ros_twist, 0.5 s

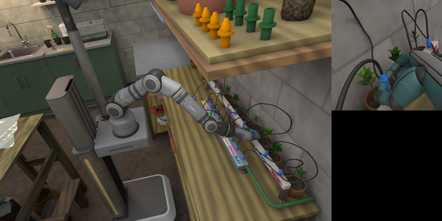R 665 -264 135, 84 31 -44, 34 -94 0, 3, tips 16 28 91, 15 49 92, 6 37 53. Base. Camera 238 -866 814, 5 80 -60, 98 -16 -13

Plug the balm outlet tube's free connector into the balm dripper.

twist: {linear: {x: -0.002, y: -0.001, z: -0.034}, angular: {x: -0.11, y: 0.08, z: 0.05}}
gripper: {position: 0.000}
thumb: {thumb_x: -0.003, thumb_y: 0.001, thumb_z: 0.000}
index: {index_x: 0.000, index_y: -0.002, index_z: -0.001}
middle: {middle_x: 0.000, middle_y: 0.000, middle_z: 0.000}
cmd_vel: {linear: {x: 0.000, y: 0.000}, angular: {z: 0.000}}
